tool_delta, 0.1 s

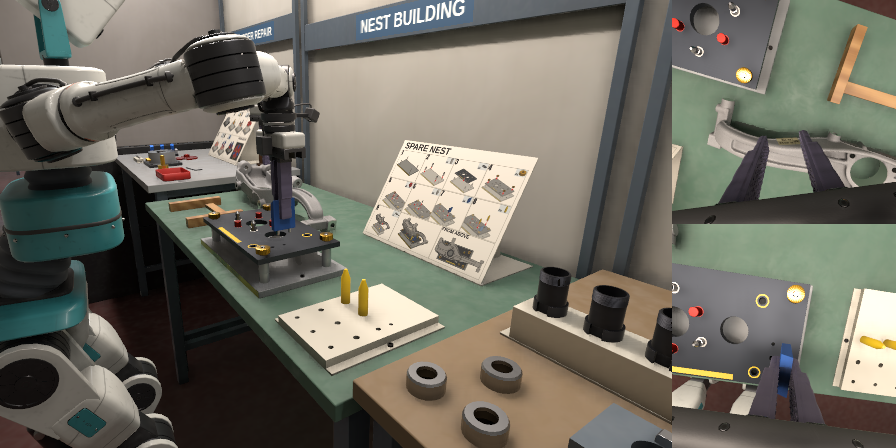R -112 242 859, 1 100 0, 55 -1 -83, 13. L -191 205 1294, 0 100 0, -85 0 52, 44. Base. Camera 384, 0 30 95, 100 0 0

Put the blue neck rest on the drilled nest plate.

R497480518501500500487 L500500500 B500500500
